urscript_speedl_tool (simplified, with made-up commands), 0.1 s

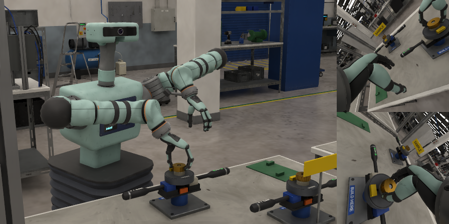R 30 497 1332, 0 100 0, 97 0 -26, 38, tips 14 13 105, 18 64 106, 3 63 106. L 105 430 1563, 0 100 0, -73 0 69, 61, tips 12 -2 105, 18 -76 105, 3 -76 105. Base. Camera 638, 0 23 97, 100 1 0

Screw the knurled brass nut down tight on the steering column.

right: speedl(in_tool([0.000, 0.000, 0.000, 0.00, 0.00, 0.00]), a=5)
right: rq_move(123)
right: set_thumb([0.000, -0.014, 0.000])
right: set_index([0.000, 0.011, 0.000])
right: set_middle([-0.001, 0.012, 0.001])
left: speedl(in_tool([-0.003, 0.002, 0.000, 0.00, 0.00, 0.00]), a=5)
left: rq_move(61)
left: set_thumb([0.000, 0.000, 0.000])
left: set_index([0.000, 0.000, 0.000])
left: set_middle([0.000, 0.000, 0.000])
set_base([0.000, 0.000, 0.00])
